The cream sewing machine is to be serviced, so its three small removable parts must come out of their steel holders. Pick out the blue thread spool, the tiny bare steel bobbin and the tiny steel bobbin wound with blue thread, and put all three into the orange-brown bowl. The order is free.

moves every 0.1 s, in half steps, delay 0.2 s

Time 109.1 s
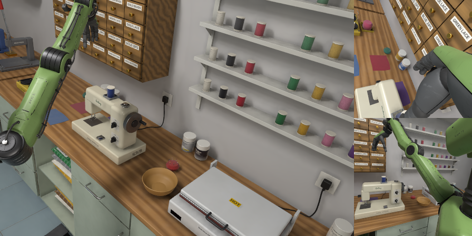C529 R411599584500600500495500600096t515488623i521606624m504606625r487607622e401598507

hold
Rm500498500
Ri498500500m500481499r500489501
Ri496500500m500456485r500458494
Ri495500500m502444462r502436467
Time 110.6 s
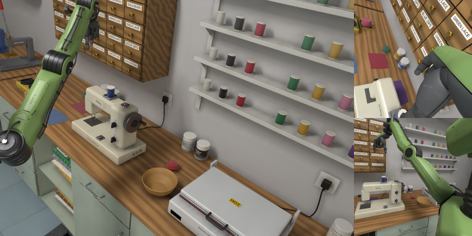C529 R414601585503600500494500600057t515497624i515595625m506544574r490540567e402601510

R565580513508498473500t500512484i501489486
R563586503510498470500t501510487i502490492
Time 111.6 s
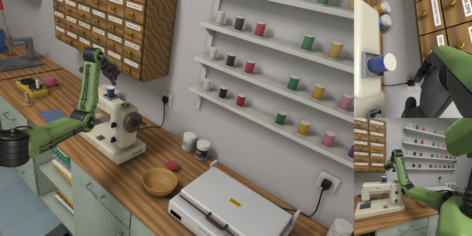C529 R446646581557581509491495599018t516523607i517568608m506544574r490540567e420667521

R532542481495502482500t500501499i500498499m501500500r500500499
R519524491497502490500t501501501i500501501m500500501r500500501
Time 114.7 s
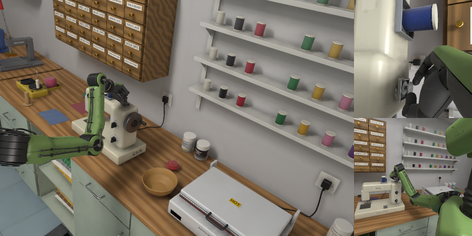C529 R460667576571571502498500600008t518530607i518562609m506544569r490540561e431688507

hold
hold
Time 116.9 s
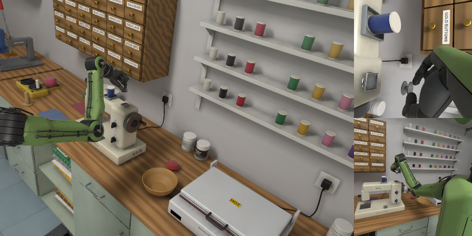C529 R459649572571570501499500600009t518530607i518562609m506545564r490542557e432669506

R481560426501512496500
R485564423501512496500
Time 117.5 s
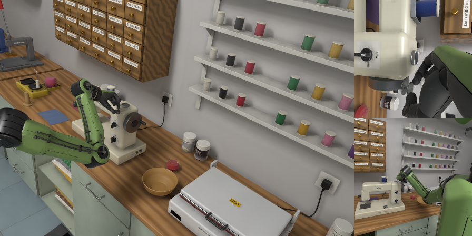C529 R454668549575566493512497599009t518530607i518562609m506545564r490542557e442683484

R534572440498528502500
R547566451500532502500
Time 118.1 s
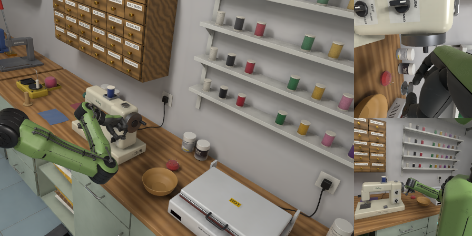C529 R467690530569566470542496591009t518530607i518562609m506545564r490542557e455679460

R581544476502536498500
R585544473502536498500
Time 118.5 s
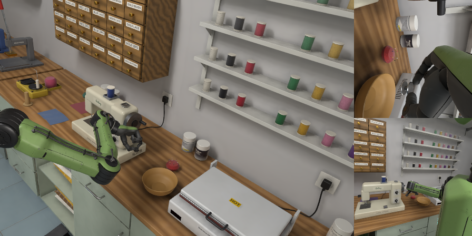C529 R484701523558566453566495575009t518530607i518562609m506545564r490542557e457676456

R588540467502532498500
R584542463504530497500
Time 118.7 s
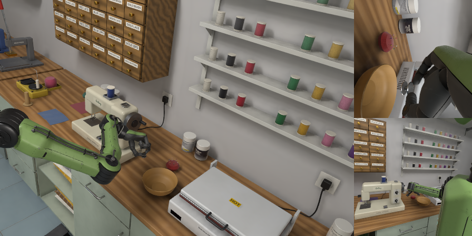C529 R493706520552566446575494566009t518530607i518562609m506545564r490542557e457676456

R579544462504528499500
R571548463506526501500
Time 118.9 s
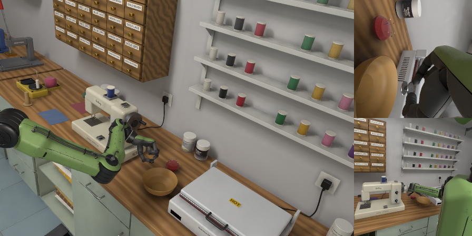C529 R502710515546566440583493556009t518530607i518562609m506545564r490542557e458675456

R558548467508524503500
R537544478508518503500
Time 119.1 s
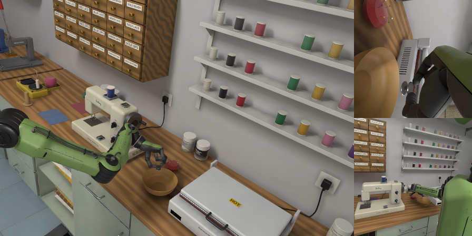C529 R511715511539567437588493546009t518530607i518562609m506545564r490542557e457676457

R518534487507510503500
R507518495504504501500
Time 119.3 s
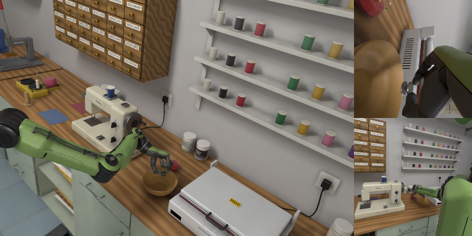C529 R516721507532569435592492538009t518530607i518562609m506545564r490542557e457676459

hold
R498500500500500500500
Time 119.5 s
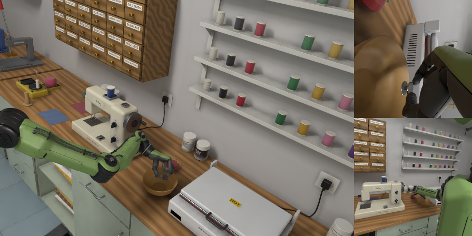C529 R518724506529571436593493535009t518530607i518562609m506545564r490542557e456678460

hold
R498502500
R500512500500494500500
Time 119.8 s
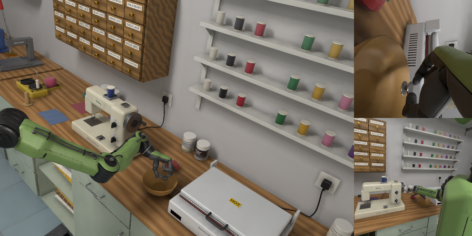C529 R518724506529571436594493535009t518530607i518562609m506545564r490542557e455678460

R500524500500488500500
R498534500500484500500
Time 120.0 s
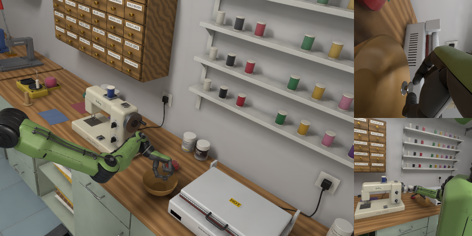C529 R518725506529571436594493535009t518530607i518562609m506545564r490542557e455678460

R498542500500478500500
R498542498500474500500
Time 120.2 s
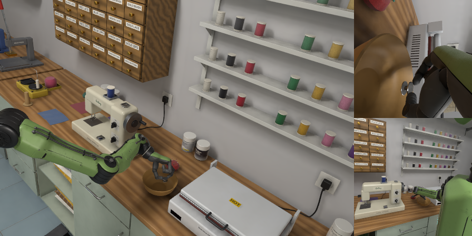C529 R518727506532571437592493539009t518530607i518562609m506545564r490542557e455679458

R500538498500472500500
R500530500500476500500
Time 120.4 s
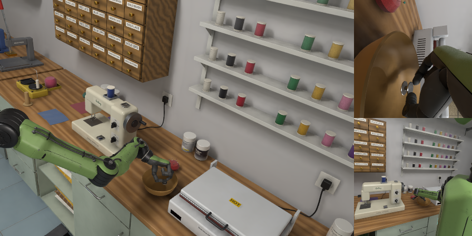C529 R518732506537571440589493546009t518530607i518562609m506545564r490542557e455680456

R498522500500480502500
R498514502500486500500
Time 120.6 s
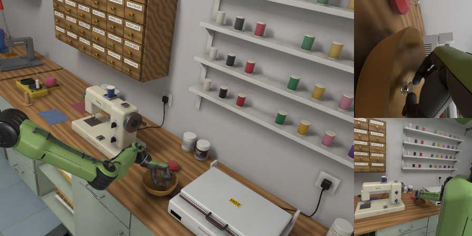C529 R518736506543571444583493555009t518530607i518562609m506545564r490542557e455680452

R500508500500490500500t499503498i500496498
R500504500t500501499i500499499
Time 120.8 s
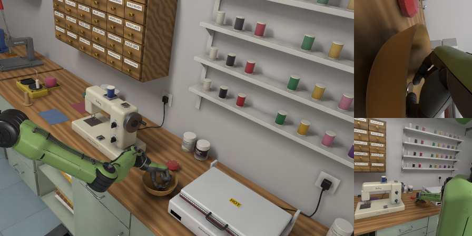C529 R518738506547571447579493561009t518530607i518562609m506545564r490542557e456680450

Rt500499500i500501500
Rt500497500i500502500
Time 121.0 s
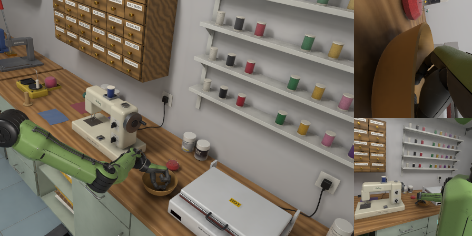C529 R518739506549571449576493564009t518530607i518562609m506545564r490542557e456679448

Rt500496500i500504500
Ri500505500m500499504r500499503
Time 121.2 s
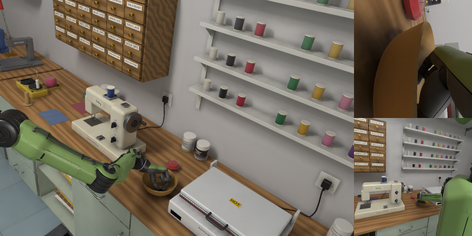C529 R518739506549571449576493565009t518530607i518563608m506545564r490542557e456679448

Rm500500506r500499505
Rm500500506r500498506
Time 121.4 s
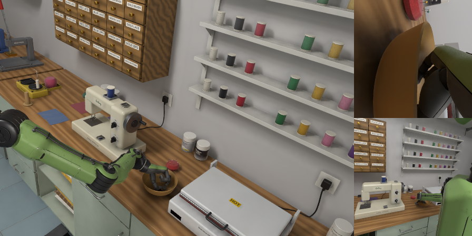C529 R518739506549571449576493565012t518527607i518564608m506545564r490542557e456679448

Ri499500500m500500506r500499505
Ri499499499r500499504
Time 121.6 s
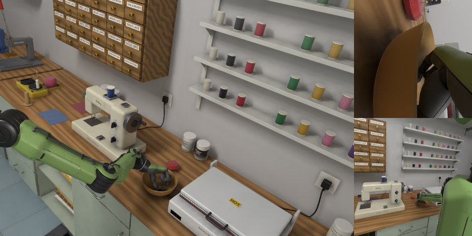C529 R518739506549571449576493564015t518526607i518567608m506544567r490541560e456679448

Rm500499503
hold
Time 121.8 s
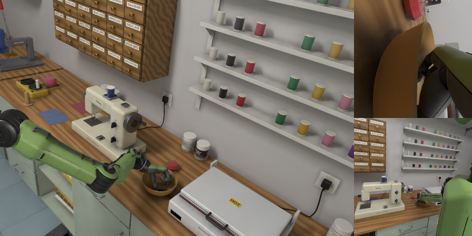C529 R518739506549571449576493564015t518526607i518568608m506544571r490540564e456679448

Rt499501500m500500501
R500498500500502500500
R500492500500508500500
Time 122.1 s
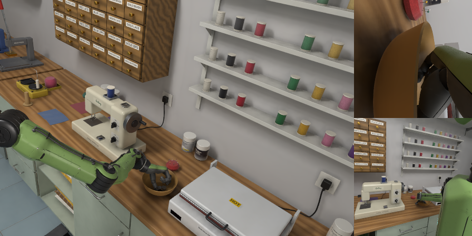C529 R518739506549571449576493564015t518526607i517567608m506543574r490540566e456679448

R498484502500514500500
R495470505498512498500
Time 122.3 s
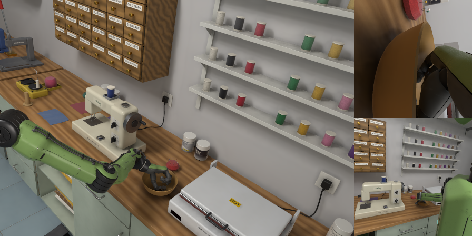C529 R518739506548571449577493563014t517527607i517567608m506543574r490540566e456679449

R487458510495506497500t500499500i500501500
R467446523493490495500
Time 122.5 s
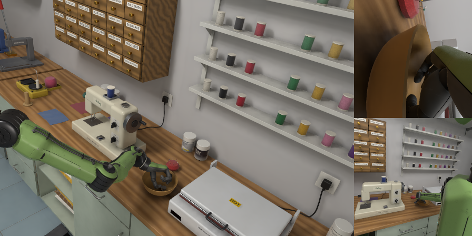C529 R518737507546571446580493559014t517527607i517567608m506543574r490540566e456680450

R443442537493474493500
R424448544493466497500
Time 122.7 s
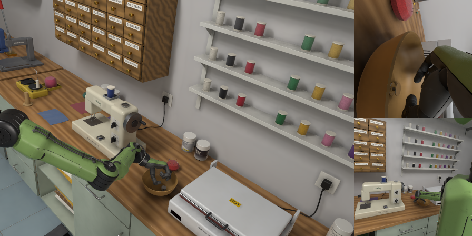C529 R516732508547569445581493559014t517526607i517568608m506543574r490540566e456679451

R412458545496466501500
R406468546497466505500
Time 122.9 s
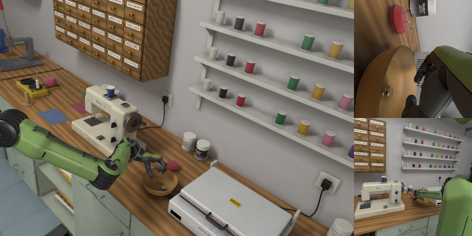C529 R509726513555566449573493568015t517526607i517568608m506543574r490540566e458676450

R403476544497466507500
R403480541499466508500
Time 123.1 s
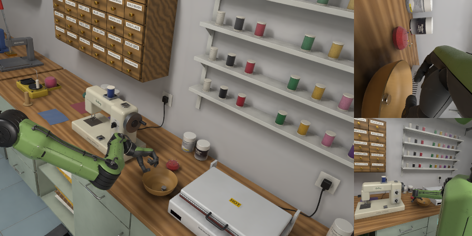C529 R500721518561566455563494577015t517526607i517568608m506543574r490540566e459675448

R401482539501466510500
R398484537499466510500
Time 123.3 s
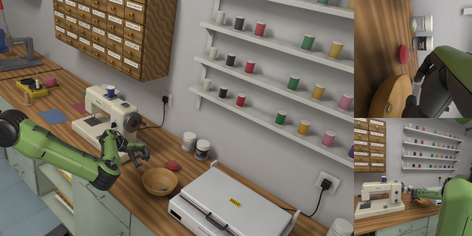C529 R489719523564567463553496585015t517526607i517568608m506543574r490540566e458675448

R398484537499464510500
R400486537501464510500
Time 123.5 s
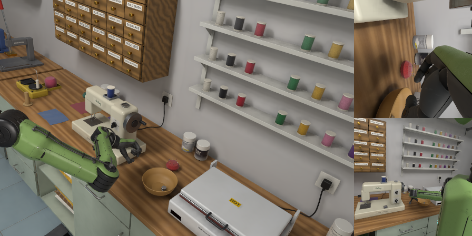C529 R479717527566569472542497591015t517526607i517568608m506543574r490540566e457677448

R403488539501464510500
R403490544499464510500
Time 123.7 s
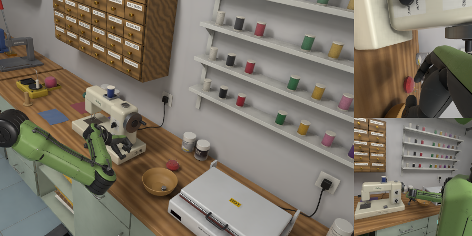C529 R468715532567571481529499596015t517526607i517568608m506543574r490540566e455681448

R406492548501464508500
R409494556501464508500
